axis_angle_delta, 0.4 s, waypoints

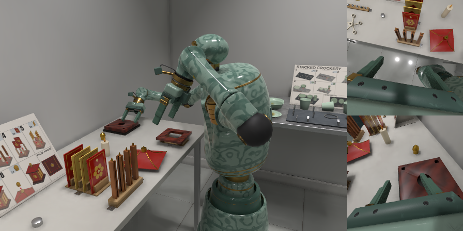R 606 -300 64, 29 77 -57, 94 -35 0, 78. L 306 374 329, 43 0 -90, -32 -93 -15, 110. Base. Camera 196 1256 649, 9 -94 -33, -100 -8 -2

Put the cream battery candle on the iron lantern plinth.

right position: -1.1 4.9 4.3; rotation: 0.36 0.21 -0.91 8.4
left position: 0.0 0.0 0.0
base: 0.0 0.0 0.0
